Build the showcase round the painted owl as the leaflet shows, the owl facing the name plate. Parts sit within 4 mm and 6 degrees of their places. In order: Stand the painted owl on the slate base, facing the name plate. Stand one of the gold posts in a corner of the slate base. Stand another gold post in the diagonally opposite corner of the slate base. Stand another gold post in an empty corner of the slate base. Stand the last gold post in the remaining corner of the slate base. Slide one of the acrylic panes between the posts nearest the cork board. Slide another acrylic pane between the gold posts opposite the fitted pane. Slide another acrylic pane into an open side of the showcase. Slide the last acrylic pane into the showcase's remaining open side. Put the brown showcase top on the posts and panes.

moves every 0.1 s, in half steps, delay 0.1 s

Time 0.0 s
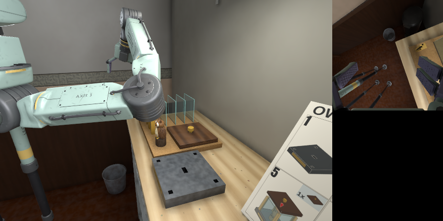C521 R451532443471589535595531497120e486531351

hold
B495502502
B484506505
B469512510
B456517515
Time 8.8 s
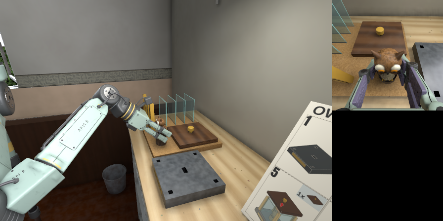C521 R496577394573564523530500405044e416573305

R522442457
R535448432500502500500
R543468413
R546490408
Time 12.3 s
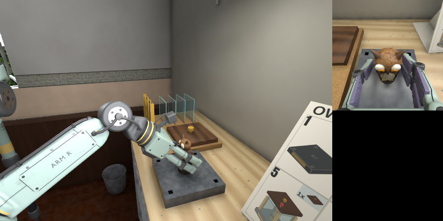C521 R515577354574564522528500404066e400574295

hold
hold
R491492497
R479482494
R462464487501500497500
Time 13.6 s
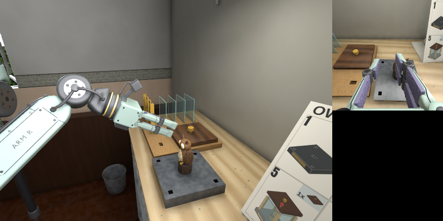C521 R500553362585546526530500404034e392574292

R508498539
R504500518
hold
hold
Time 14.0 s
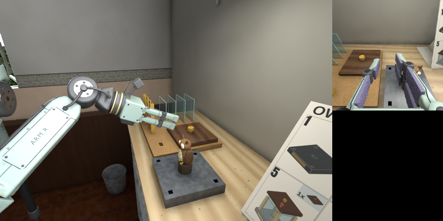C521 R501552369587541527530500405034e398576296

hold
R503500501499500498500
R505494503501500496500
R511484507501500491500e506496500
R516472512502500487500e509484495
R523460520500498481500e514476491
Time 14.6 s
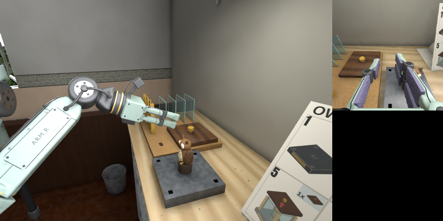C521 R503550370589537528530499405034e399575296

R526448527500494475500e513470489
R527438538502492468500e518462492
R525430546503488463500e518456490
R520424557502482461500e521452493
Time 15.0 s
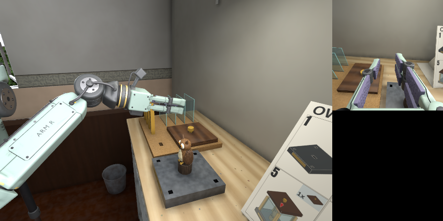C521 R508539377593520532533494406034e403567294

R513422567502476461500e523450495
R506424578503472463500e528444497
R498432587504466465500e529442499
R492440593502458468500e530440503
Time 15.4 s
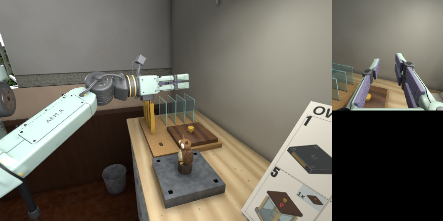C521 R511523391588495548546484413034e409555293

R484454593500454475500e532440509
R477468591498450480500e533440512
R469484588494446487500
R462500584487444492500
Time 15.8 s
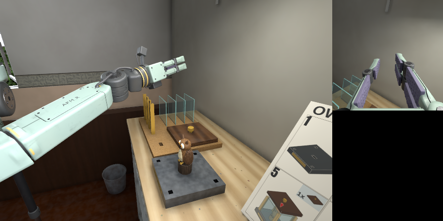C521 R508515408569483570566475429034e414546294

R457514575482444497500e533436523
R454528565476444504500e531436526
R451544551469448508500e528436527
R452552534463452510500e523440526
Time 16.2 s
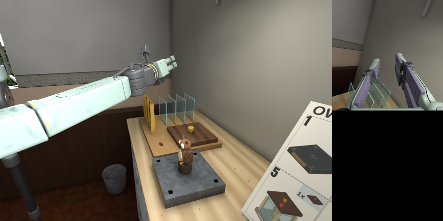C521 R500517424535492593587467464034e421533299

R454558519458456513500e522440529
R459560503457462516500e521440531
R463560491455468517500e516442531
R472552478455474517500e514450529
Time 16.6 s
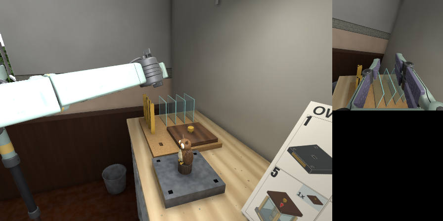C521 R490531429502524597596473505034e426518306

R476548470455478517500e514454529
R483540466459484515500e510460526
R485532467464488512500e508464525
R490524468468490510500e507472521
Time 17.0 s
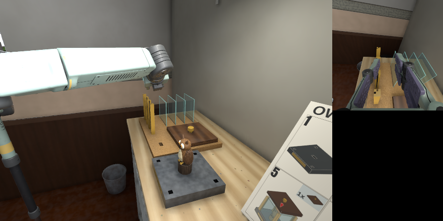C521 R486539423486548586596487523034e428511310

R493518473473494509500e506476517
R495512478481496506500e504482513
R497508484489498504500e501488508
R498504492494498502500e501496504
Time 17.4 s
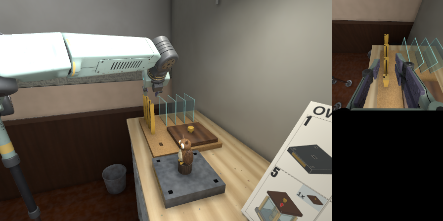C521 R484543418478562575596498529034e429507313

hold
hold
hold
R501508502
R501520502
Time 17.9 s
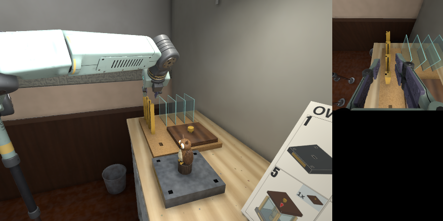C521 R484544417477564573595500530034e429506313

R501542502
R501558502
R501562502
R501558502
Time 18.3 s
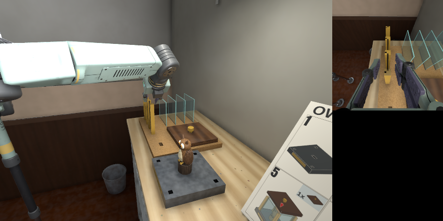C521 R484551417477564573595500530034e430510313

R502542499
R500528500
R499514498
hold
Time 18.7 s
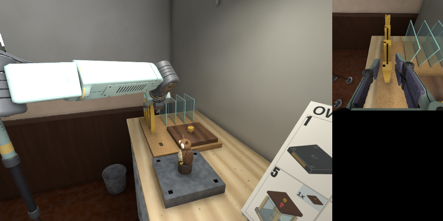C521 R484561417477564573595500530034e431515312

R500500500
R500500500500500500473
hold
hold
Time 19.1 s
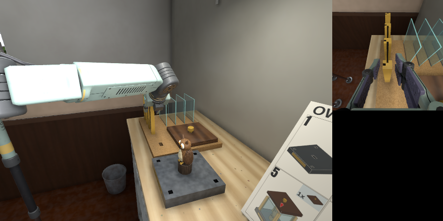C521 R484561417477564573595500530033e431515312

hold
hold
hold
hold
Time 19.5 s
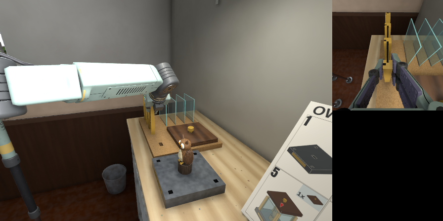C521 R484561417477564573595500530015e431515312

hold
hold
hold
R500486500e497484503
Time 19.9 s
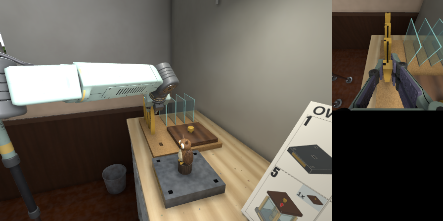C521 R484561417477564573595500530014e431515312

R500472500500502500500
R501454496497508499500
R503442489500514500500
R507438475500524500500
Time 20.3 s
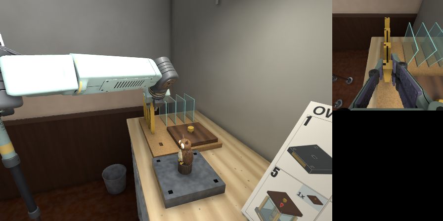C521 R484555417480565574596500527014e428509311

R510442459500532500500e449478458
R512448446500536500500e442490451
R516456438502538499500e440498450
R518466433502538499500e437498453
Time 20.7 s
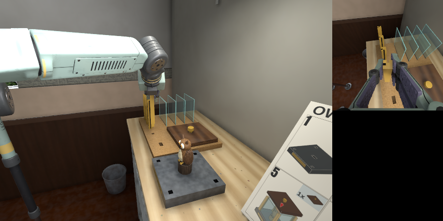C521 R486543408497565576600500504014e416505302

R519472429500538500500e440502456
R519482427501536502500e440496465
R520488424501538502500e435486468
R520496424500538500500e438496470
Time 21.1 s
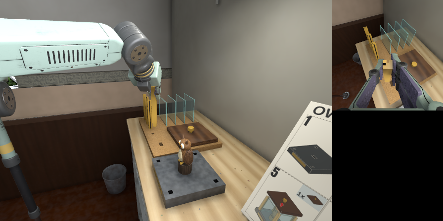C521 R489538395516564575598500480014e406505296

R520502424499538498500e441498473
R518510425500538500500e442498477
R518514425500538500500e448500481
R516516426500538500500e448502483
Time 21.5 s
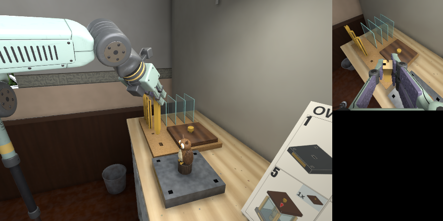C521 R493538378536564568589500454014e394504290

R518518425500538500500e453504486
R518522425498538501500e456498489
R517522427498538501500e463500491
R517524427500538500500e465504490
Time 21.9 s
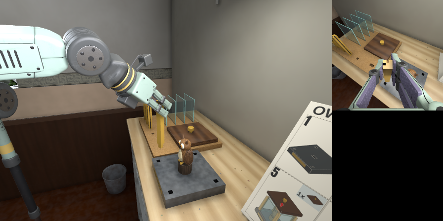C521 R496542363553564556573500431014e384505287

R517524427500538500500e470510491
R517526429500538500500e477510493
R519526429500538500500e479506494
R518526433500536500500e486502496
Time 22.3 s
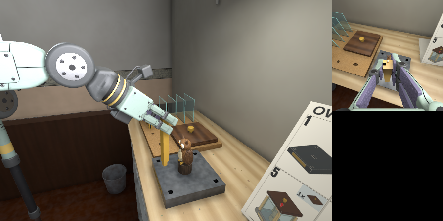C521 R500547348566564539551500414014e377507285

R516524438500532500500e491506497
R512518452498524501500e495506497
R509512468498514501500
R505504484
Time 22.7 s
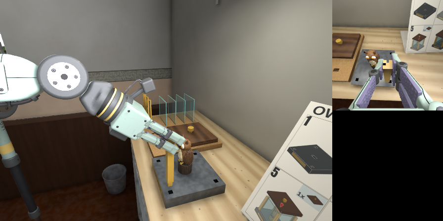C521 R503552335573564524531500405014e375508285

R501502496500502500500
hold
hold
R500500500
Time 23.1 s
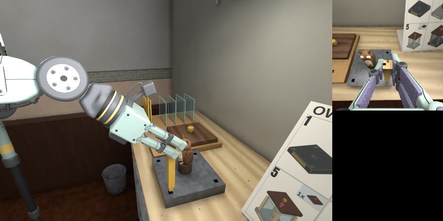C521 R503553333574564522528500404014e375508285

R500504500
R498508501
R498512501
R498512501
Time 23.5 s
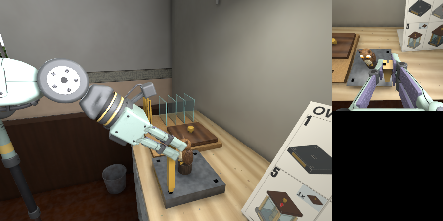C521 R503554333574564522529500404014e375509285

R500512500
R500512500
R500514500
R500512500
